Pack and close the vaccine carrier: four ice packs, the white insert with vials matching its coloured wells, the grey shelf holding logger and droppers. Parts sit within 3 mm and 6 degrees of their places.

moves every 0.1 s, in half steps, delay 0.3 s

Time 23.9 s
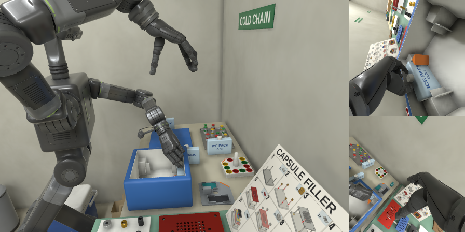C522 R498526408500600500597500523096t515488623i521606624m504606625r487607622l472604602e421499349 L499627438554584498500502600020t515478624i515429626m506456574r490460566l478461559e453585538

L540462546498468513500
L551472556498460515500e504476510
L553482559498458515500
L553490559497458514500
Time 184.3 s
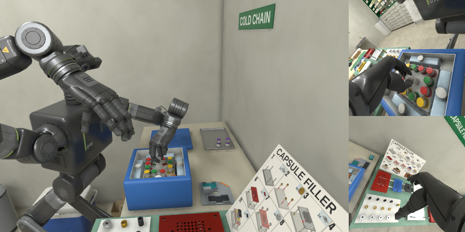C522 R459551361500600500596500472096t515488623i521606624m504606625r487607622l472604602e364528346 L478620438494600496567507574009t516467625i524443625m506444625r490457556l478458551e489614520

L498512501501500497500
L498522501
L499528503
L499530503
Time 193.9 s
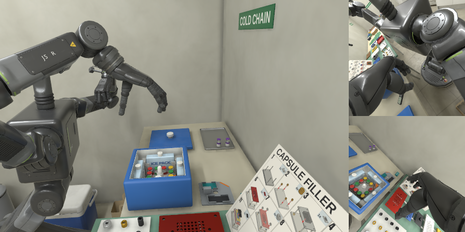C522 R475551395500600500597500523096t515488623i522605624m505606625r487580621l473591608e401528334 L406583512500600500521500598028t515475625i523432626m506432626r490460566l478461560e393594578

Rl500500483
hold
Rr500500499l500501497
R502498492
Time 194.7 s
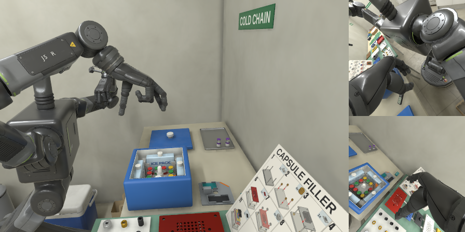C522 R475551394500600500597500523096t515488623i523606624m506606625r490540566l478539560e401528334 L406583513500600500521500598028t515475625i523432626m506432626r490460566l478461560e393594578

R512510432511500498500e485546464
R515516425512498497500e489556462
R518526423512496497500e492564460
R521536424515494498500e498574462
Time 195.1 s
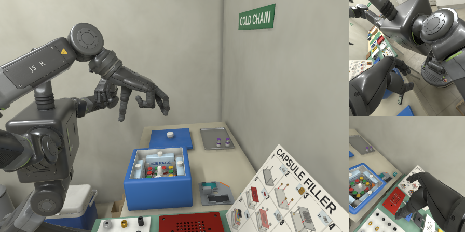C522 R477552384502600506597496522096t515488623i523606624m506606625r490540566l478539560e398534329 L406583512500600500521500598028t515475625i523432626m506432626r490460566l478461560e393594578

R523548430515490498500e504580465
R527560441515486498500e513586468
R535570457513482499500e525588475
R539578476512478497500
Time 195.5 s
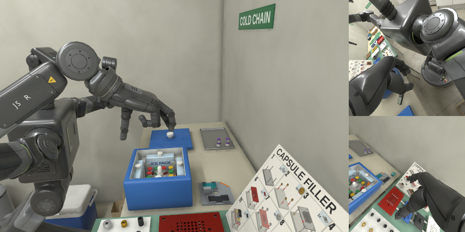C522 R481558368504598517596492525096t515488623i523606624m506606625r490540566l478539560e396548321 L406583512500600500521500598028t515475625i523432626m506432626r490460566l478461560e393594578

R546582498510472496500e547586492
R550580524507468496500e559580501
R553580545504464495500e571576513
R555574567502460492500e581570521
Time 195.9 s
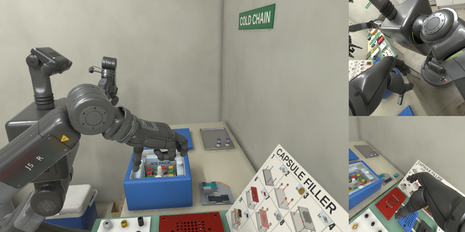C522 R488573360502596528591487538096t515488623i523606624m506606625r490540566l478539560e401567315 L406583512500600500521500598028t515475625i523432626m506432626r490460566l478461560e393594578

R552564585498458489500e585552532
R550552601493456485500e588534540
R544542609491454485500e584518545
R536532612487454482500e582506550
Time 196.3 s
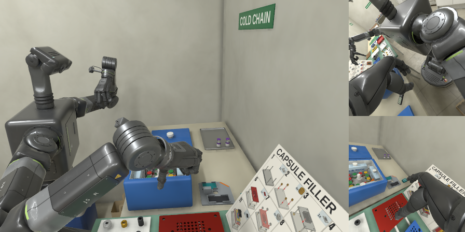C522 R500590371498595531577481561096t515488623i523606624m506606625r490540566l478539560e416583317 L406583512500600500521500598028t515475625i523432626m506432626r490460566l478461560e392594578

R530522611484456482500e577494553
R524516605483458480500e571486555
R518508599483462480500e564476555
R512504589481464481500e552472550
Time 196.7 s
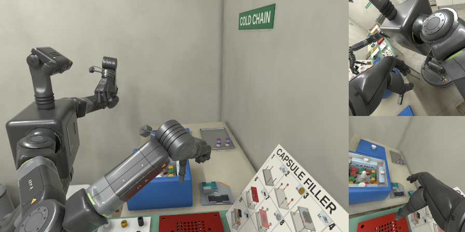C522 R509599393500597523550480584096t515488623i523606624m506606625r490540566l478539560e434588327 L406583512500600500521500598028t515475625i523432626m506432626r490460566l478461560e393594578

R509498576481468481500e546466549
R507496566482472483500e536468544
R505496553485478483500e531470539
R502496541487482487500e521474530
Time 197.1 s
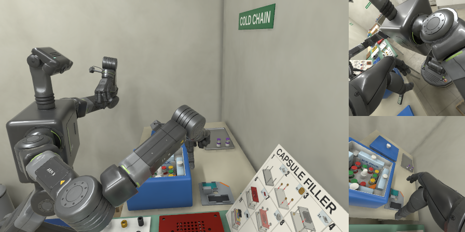C522 R513601413509599511521488597096t515488623i523606624m506606625r490540566l478539560e448584339 L406583513500600500521500598028t515475625i523432626m506432626r490460566l478461560e393594578

R502496529489486490500e514480522
R502494518493490493500e510486517
R499496510495494496500
hold
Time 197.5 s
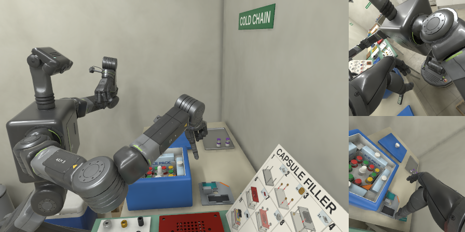C522 R515601423518598502505497600096t515488623i523606624m506606625r490540566l478539560e455577347 L406583513500600500521500598028t515475625i523432626m506432626r490460566l478461560e393594578

hold
hold
hold
hold
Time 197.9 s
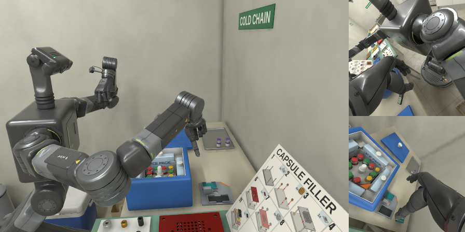C522 R516600425520598500501500600096t515488623i523606624m506606625r490540566l478539560e456575349 L406583513500600500521500598028t515475625i523432626m506432626r490460566l478461560e393594578

R497496499
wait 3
R503524498t500504501i500493501m500496500
R511552498t500509501i500488501m500491500
R519582500t500511501i501486501m500488500
R523596500502500499500t500513500i501488500m500488500e504536502
R525604499t500512500i500489500m500488500
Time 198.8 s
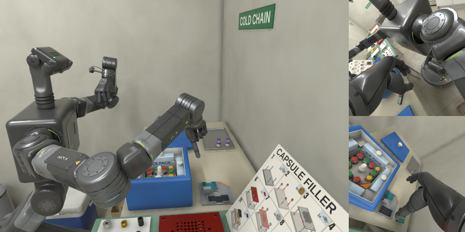C522 R516604425520598500501500600096t515490624i523601625m506604625r490540566l478539560e456576349 L406583513500600500521500598028t515475625i523432626m506432626r490460566l478461560e393594578

R524602497t500512500i500489500m500488500
R522598501t500514500i500489500m500488500
R519592500t500512500i500488500m500488500
R512572500t500510500i500490500m500488500
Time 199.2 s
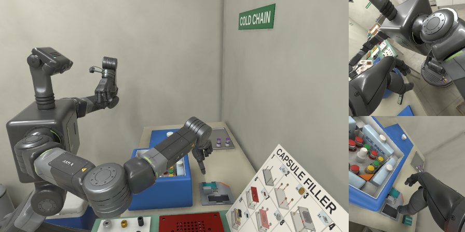C522 R521624425520598500501500600066t515506624i524585626m506588625r490540566l478539560e457584350 L406583513499600500521500598028t515475625i523432626m506432626r490460566l478461560e393594578

R504550500t500509500i500494500m500495500e500516504
R500524500t500502500i500497500m500495500
R497506499t500503500m500497500
Ri500498499l501500499
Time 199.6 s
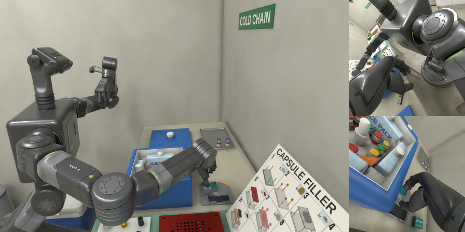C522 R525642425520598500501499600037t515520624i524571626m506573625r490540566l478539560e458593352 L406583513500600500521500598028t515475625i523432626m506432626r490460566l478461560e393594578

Rt501510498i499494499m500495499r500500497l501500498
Rt500502500i500499500m500499500r500500499l501500500
R500504500i500502500
R501516502t499496501r500500501
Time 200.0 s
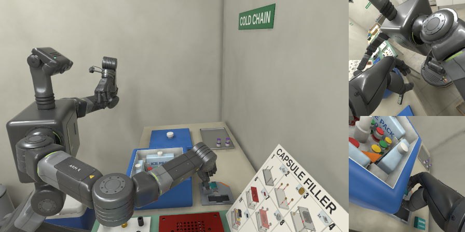C522 R525644425521598500501499600030t515524624i524568625m506570625r490540566l479539560e458593353 L406583513500600500521500598028t515475625i523432626m506432626r490460566l478461560e393594578

R499526503t500504500i500496500m500495500r500500501
R498528501499500498500t500505500i500497500
R498522501t500505500i500496500m500495500
R497510499t500504500i500496500m500495500
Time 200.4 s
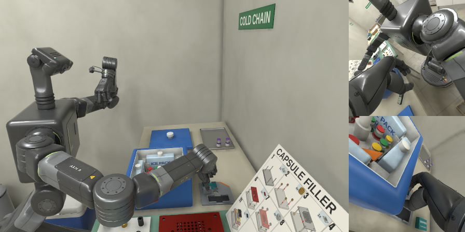C522 R525647425521598500501500600028t515525624i524568625m506568625r490540566l479539560e458594353 L406583513500600500521500598028t515475625i523432626m506432626r490460566l478461560e393594578

Rt500504500m500495500
Rt500504500i500496500m500495500
Rt500499500i500496500m500500499
Ri500496500m500500499
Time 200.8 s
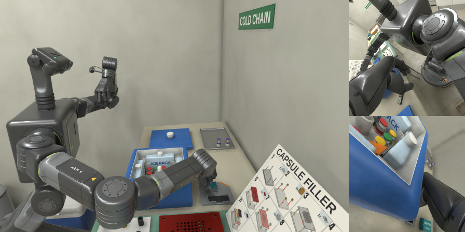C522 R525651425521598500501500600016t515531624i524563625m506561625r490540566l479539560e458596353 L406583513500600500521500598028t515475625i523432626m506432626r490460566l478461560e393594578

Rt500506499i500499500m500497499
Rt501515496i499497499m500493498r500500498l500500498
Rt502522492i499493497m500490496r500500497
R500494500t502523491i498491496m499489495r500500497l500500497
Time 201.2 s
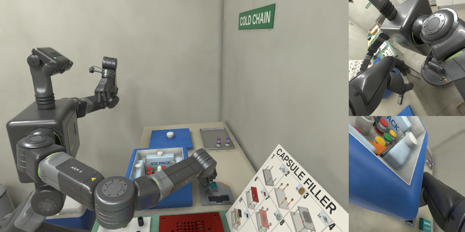C522 R525651425521598500501500600015t515530625i524559626m506560625r490540566l479539560e458596353 L406583513500600500521500598028t515475625i523432626m506432626r490460566l478461560e393594578

R500474500t502522492i498490496m499488495r500500497
R498446501t502521493r500500497l501501498
R497414499r500500497l501501498
R497394499r500500497l501501498e502454496
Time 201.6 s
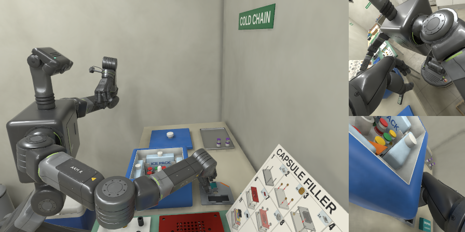C522 R526650425521598500501500600011t516534624i523560625m506560625r490540563l479539557e458596353 L406583513500600500521500598028t515475625i523432626m506432626r490460566l478461560e393594578

R494384501500504500500t501521492l500500498e503446498
R489386505500510500500r500501497l500500498e500448496
R472392512500524500500e494450487
R456406520500540500500l500501498e489452481
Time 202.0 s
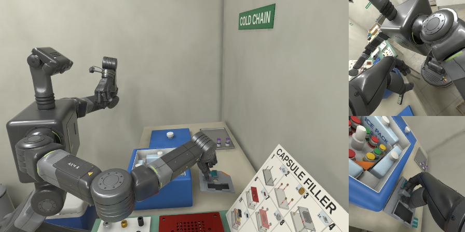C522 R525632425522598500501500600011t516534624i523560625m506559626r490540560l479541554e458590352 L406583513500600500521500598028t515475625i523432626m506432626r490460566l478461560e393594578

R443428526500552500500e486458481
R438446529500558500500r499501499e487458487
R435468533501558502500e493464497
R437476531501558502500
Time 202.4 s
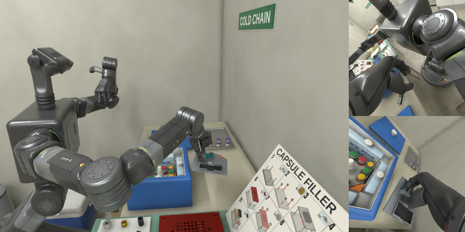C522 R519611428521598495523500597011t516534624i523560625m506559626r490541557l479541552e457579350 L406583513499600500521500598028t515475625i523432626m506432626r490460566l478461560e393594578

R437486531501560502500r500501499
R439492530500560500500
R437496531500560500500
R436502530500560500500
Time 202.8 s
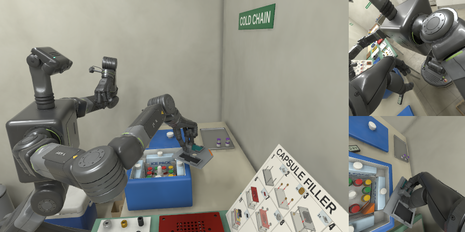C522 R506605434517598487560500580011t516534624i523560625m506559626r490542557l478541552e455571349 L406583513500600500521500598028t515475625i523432626m506432626r490460566l478461560e393594578

R438508529500560500500e527470568
R438514529500560500500e527470575
R438520529501560502500e526476585
R440528528501556502500e523480584
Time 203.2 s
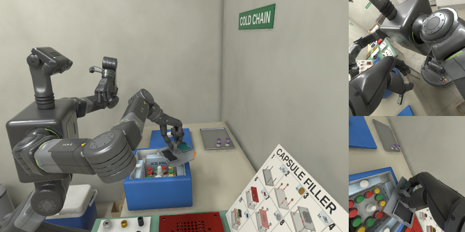C522 R493605440510598481588500547011t516534624i523560625m506559626r490542556l478541551e459566357 L406583513500600500521500598028t515474625i523432626m506432626r490460566l478461560e393594578

R456536520500540500500t500520493m499488494r500501499l500500499e511474564
R474536511500524500500e503476543
R489522502500512500500
R496506498
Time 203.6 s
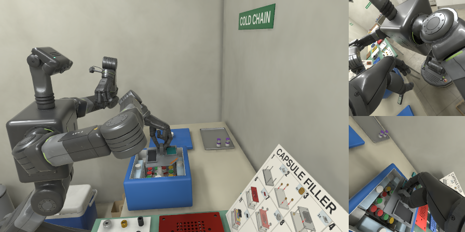C522 R480611446502598479600500508011t516534624i523560625m506559626r490542556l478541551e465561374 L406583513500600500521500598028t515475625i523432626m506432626r490460566l478461560e393594578

hold
hold
hold
R497500499498498501500
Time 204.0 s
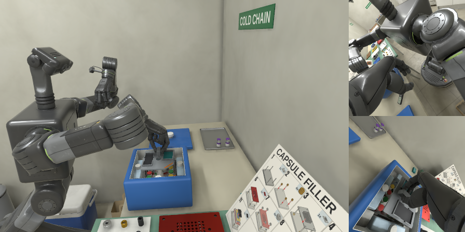C522 R478615447500598479600500500011t515534624i523560625m505559625r490543555l478541551e465558379 L406583513500600500521500598028t515475625i523432626m506432626r490460566l478461560e393594578

R496502498497496502500
R496502498497496502500
R498502497496496500500
R499502498497496499500
R497502499497496499500
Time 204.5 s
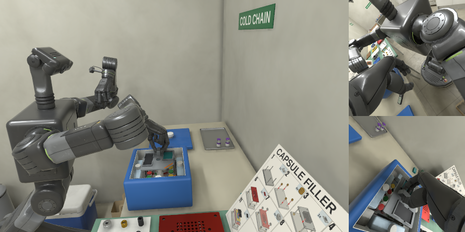C522 R478616447500597477600501502011t515534624i523560625m505559625r490543555l478541551e465558380 L406583513500600500521500598028t515475625i523432626m506432626r490460566l478461560e393594578

R496502498496496500500
R496504498496496500500
R499512498
R499522498500498500500
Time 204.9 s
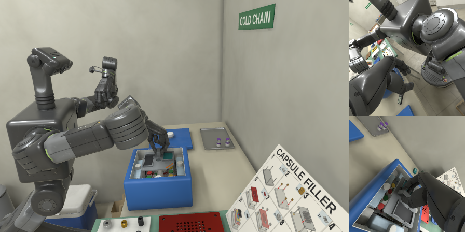C522 R478616447500597475600501505011t515534624i523560625m505559625r490543555l478541551e465558380 L406583513500600500521500598028t515475625i523432626m506432626r490460566l478461560e393594578

R498534497
R498542497
R499544498t499520492i499491497m500487493
R497540499e506518506
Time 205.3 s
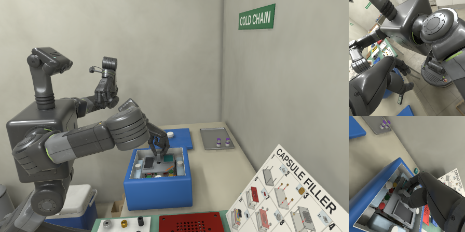C522 R478620447501596473600501507011t515534624i523560625m505559625r490543555l478541551e466560381 L406583513500600500521500598028t515475625i523432626m506432626r490460566l478461560e393594578

R496528498e503510505
R498516497
R499508498
hold
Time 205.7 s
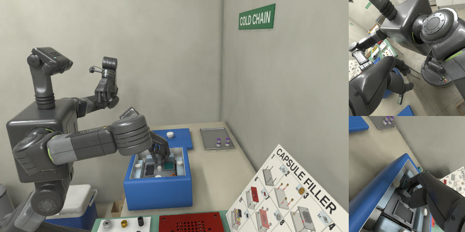C522 R478629447500596473600501507011t515534624i523560625m505559625r490543555l478541551e467565382 L406583513500600500521500598028t515475625i523432626m506432626r490460566l478461560e393594578

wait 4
R500496496
hold
hold
hold
